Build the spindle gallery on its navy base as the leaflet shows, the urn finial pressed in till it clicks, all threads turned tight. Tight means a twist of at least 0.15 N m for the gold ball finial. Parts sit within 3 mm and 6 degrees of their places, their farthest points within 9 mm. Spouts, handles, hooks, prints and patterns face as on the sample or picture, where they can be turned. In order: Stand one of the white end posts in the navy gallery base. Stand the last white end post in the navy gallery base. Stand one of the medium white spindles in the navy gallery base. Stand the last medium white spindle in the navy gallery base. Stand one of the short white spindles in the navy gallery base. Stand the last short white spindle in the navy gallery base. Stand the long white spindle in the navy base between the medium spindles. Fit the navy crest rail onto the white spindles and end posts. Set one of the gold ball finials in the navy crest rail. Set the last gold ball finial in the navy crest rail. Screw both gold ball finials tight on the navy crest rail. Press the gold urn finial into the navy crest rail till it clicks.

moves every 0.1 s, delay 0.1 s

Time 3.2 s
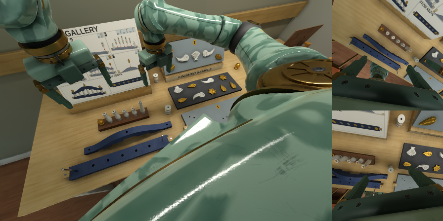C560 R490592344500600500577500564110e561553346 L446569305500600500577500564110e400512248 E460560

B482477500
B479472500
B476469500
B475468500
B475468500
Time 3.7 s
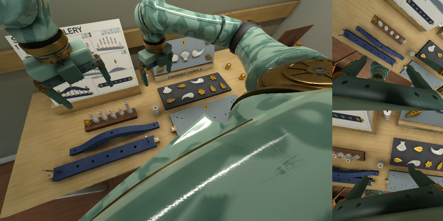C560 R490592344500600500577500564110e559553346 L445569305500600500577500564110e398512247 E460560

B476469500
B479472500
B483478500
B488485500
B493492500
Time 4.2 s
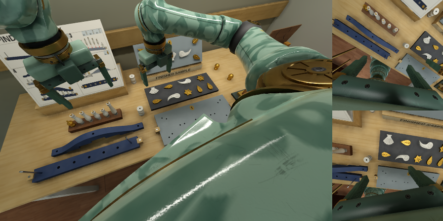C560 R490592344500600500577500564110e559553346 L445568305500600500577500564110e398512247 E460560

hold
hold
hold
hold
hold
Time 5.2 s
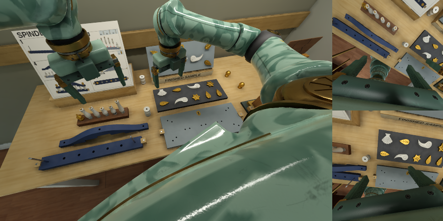C558 R508592344500600500586500551110e578553335 L457569312500600500586500551110e403512262 E468558

E633476
E630476
E612479
E581485
hold
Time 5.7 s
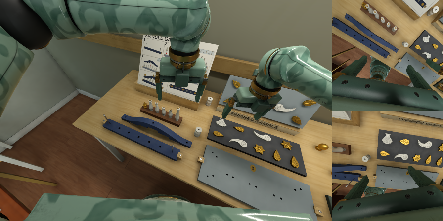C551 R574595313500600500599500488110e624555263 L514571319500600500599500488110e442514313 E506551

hold
hold
hold
hold
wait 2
R500493499
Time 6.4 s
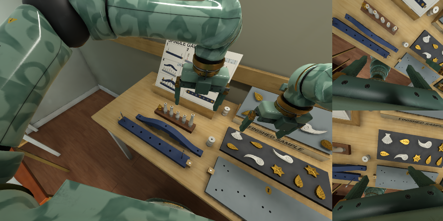C550 R582595304500600500597500477110e626556249 L524572316500600500597500477110e451515318 E513550

R500487499
R500485500
R499487500
R499492500
hold
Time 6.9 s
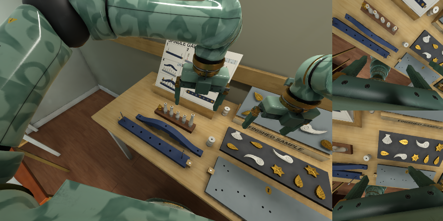C550 R582590304500600500597500477110e627552249 L524572316500600500597500477110e451515318 E513550

R500499499
hold
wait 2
R500502500 L500501500
R500507500e503497500 L500506500e500499499
R500513500e505497501 L500514500e501502500
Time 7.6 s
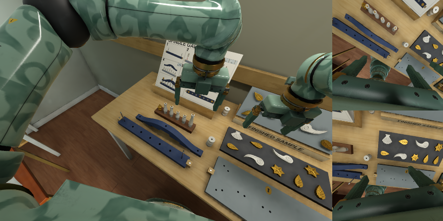C550 R582589304500600500597500477110e627551249 L524572316500600500597500477110e451515318 E513550

R500519500e505504501 L500520500e501509501
R500524500e505510501 L500524500499500500500e501513503
R500527500499500500500e504515502 L499526500e501516504
R500524500e503515502 L499523500e501515504
R500517500e503513501 L500517500e501512503
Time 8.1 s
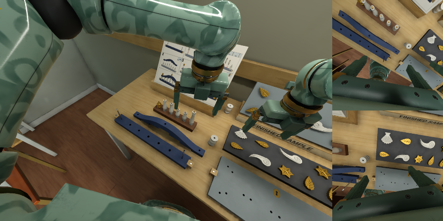C550 R581591300500600499597500477110e629544246 L523574313500600499597500477110e450509315 E513550

R500515499e503512501 L500515499e501512503
R500516499e503513502 L500516499e501513503
R499516500e504514502 L500517500e501513504
R499517500e503515502 L500518500e501514503
R500517499e503514502 L499517499e501513504
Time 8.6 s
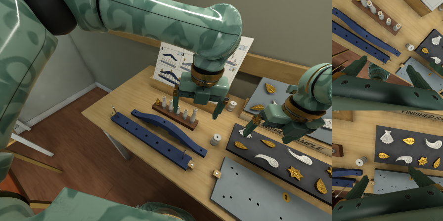C550 R580591296500600499597500477110e629542244 L522574309500600499597500477110e450507313 E513550

R500517499e504514502 L499516499e501512504
R500518499e504516502 L499517499e501513504
R500517500e504516502 L500517500e502513504
R500516500e504515502 L500517500e502512504
R499515499e504514502 L500515499e502510503
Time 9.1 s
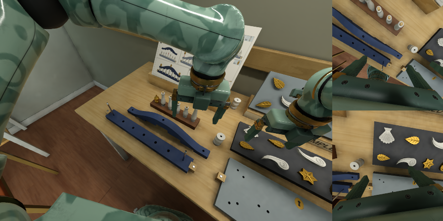C550 R580591292500600499597500477110e630540240 L521573304500600499597500477110e450504311 E513550

R499510499501500500500e504511502 L499510498e501507501
L499503498501500500500
hold
R500499498
hold
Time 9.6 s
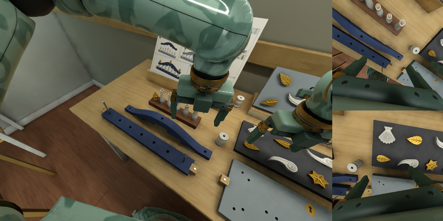C550 R579588289500600500597500477110e631538238 L520571301500600501597500477110e449500309 E513550

R500501500
R500500501500500500460
R500500507500496500460
R502500515500491500460
R503501524501487500468
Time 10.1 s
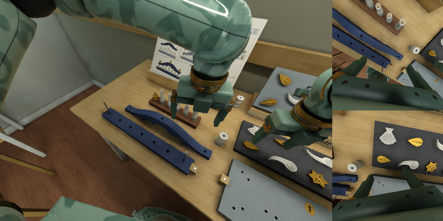C550 R579588291500600500598500481070e630539239 L520571301500600500597500477110e449500309 E513550

R504501530502484500500
R504501532502483500500
R504501532501483500500 L501500500500500500460
R504501532502483500500 L506505500500500500460
R504501532502483500500 L514511501500500500460
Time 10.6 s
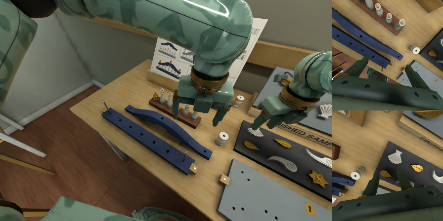C550 R581589307499600502599501511048e626541248 L521571301500600500597500477086e450500309 E513550

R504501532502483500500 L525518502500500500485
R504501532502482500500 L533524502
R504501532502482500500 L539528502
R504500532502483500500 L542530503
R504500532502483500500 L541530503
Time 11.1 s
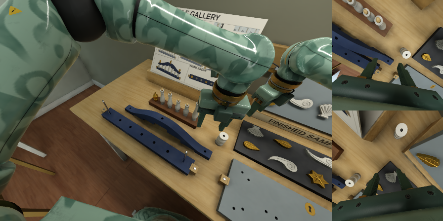C550 R584590325498600504590501543048e620545258 L537583302500600500597500477056e465509309 E513550

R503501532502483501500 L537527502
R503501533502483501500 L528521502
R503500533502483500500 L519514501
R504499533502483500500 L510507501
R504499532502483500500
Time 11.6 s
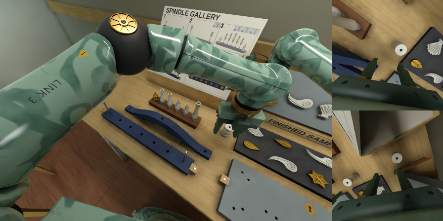C550 R586591342494600504572501569048e609548270 L553595303500600500597500477056e482522304 E513550

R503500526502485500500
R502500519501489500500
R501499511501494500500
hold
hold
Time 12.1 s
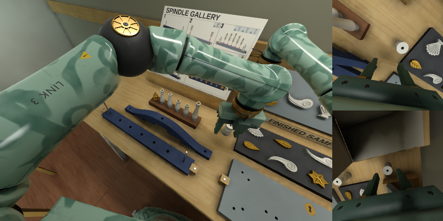C550 R587591353492600504557501582048e598547279 L553595303500600500597500477056e482522304 E513550

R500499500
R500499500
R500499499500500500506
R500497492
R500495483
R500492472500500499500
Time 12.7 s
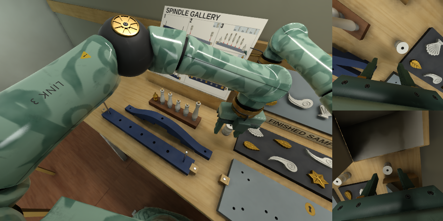C550 R587591352492600505557501582054e599547278 L553595303500600500597500477056e482522304 E513550

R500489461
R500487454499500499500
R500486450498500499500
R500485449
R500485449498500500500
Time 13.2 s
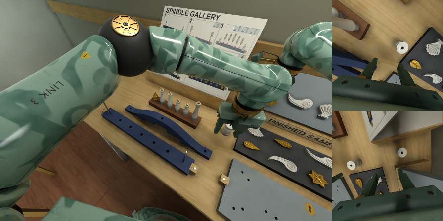C550 R587585331495600505557499582054e616546263 L553595303500600500597500477056e482522304 E513550

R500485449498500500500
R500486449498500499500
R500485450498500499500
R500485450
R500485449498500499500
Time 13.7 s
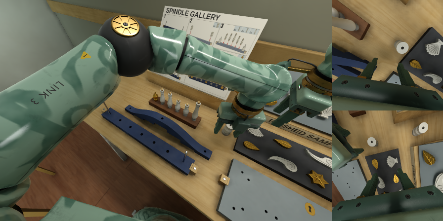C550 R587577305497600504557499582054e628540244 L553595303500600500597500477056e482522304 E513550

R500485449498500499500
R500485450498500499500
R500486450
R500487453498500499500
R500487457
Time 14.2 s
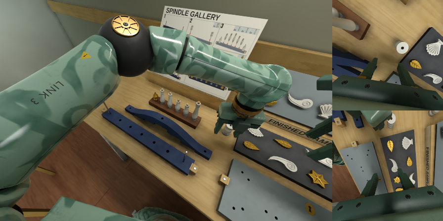C550 R587569278499600503557499582054e634534224 L553595303500600500597500477056e482522304 E513550

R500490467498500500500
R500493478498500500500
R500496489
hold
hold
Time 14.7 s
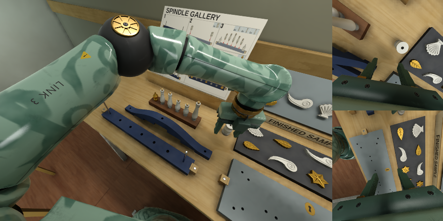C550 R587565263500600501557500582054e634532212 L553595303500600500597500477056e482522304 E513550

L504499504502504500500
L509499509504509499500
L512499512506512498500
L512499514507513497500
L513499514507513497500
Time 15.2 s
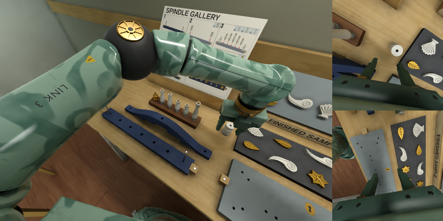C550 R587565263500600500557500582054e634532212 L556595307502600505594500466056e484524303 E513550

L513499514506512497500
L512499512506511497500
L510499510505510497500
L506499506503506498500
hold
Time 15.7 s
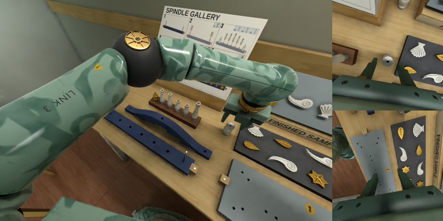C550 R587565263500600500557500582054e634532212 L563595314509598515584500446056e486527302 E513550

hold
hold
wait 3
L499499499
hold
hold
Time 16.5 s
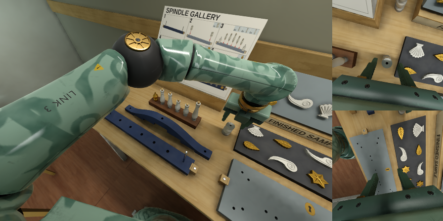C550 R587565263500600500557500582054e634532212 L563595314510598516584500445056e486527302 E513550

hold
L499507500
L499515500
L499520500
L500522499
L500519499
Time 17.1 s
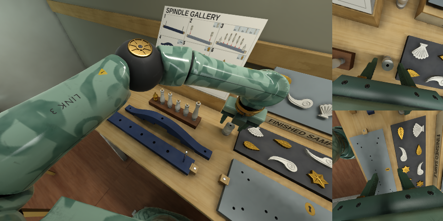C550 R587565263500600500557500582054e634532212 L563600314510598515584500445056e486531302 E513550

L500513499
L500506500
hold
hold
L499499499500500499460
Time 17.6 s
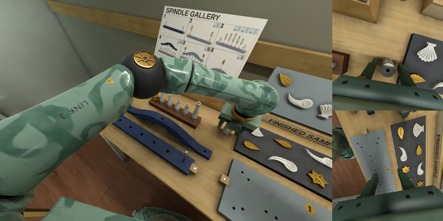C550 R587565263500600500557500582054e634532212 L563607314510598516584500445056e487535302 E513550

L499499499500500499460
L500500500500500500460
L500500500500500500469
hold
hold
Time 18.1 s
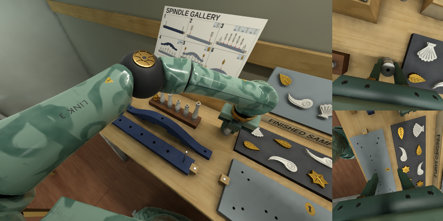C550 R587565263500600500557500582054e635532212 L563607314511598516584500445030e487534303 E513550

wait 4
R500500500500500500494 L500498499
R500502507 L499490499
R500504516 L497479500
R499507528501500500500 L489468500e489475506
R499510538501500501500 L479462500e480466509
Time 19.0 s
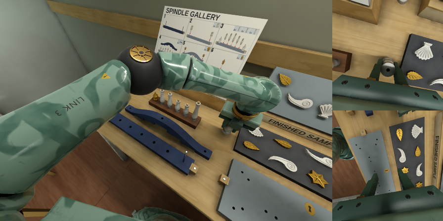C550 R588566266500600500557500582054e634533215 L563602314511598516584499445030e486532303 E513550

R498512544501500501500 L466464499e468465513
R499513548502500501500 L455469498e458471516
R499513549 L448477497e452475515
R499513549502500501500 L445485497499500501500
R499513549 L444491497
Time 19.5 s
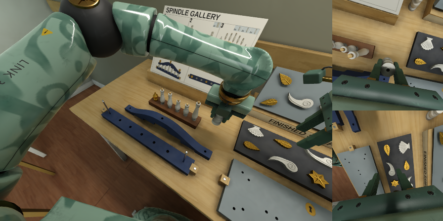C550 R587572290497600501557501582048e632536234 L544585314512598516584499445030e466514310 E513550

R499513549502500501500 L443493499
R499513549 L442495501
R499513549502500501500e480515535 L443495503499501501500
R499513550e478516533 L444496506
R499513550502500500500e475514533 L444495509
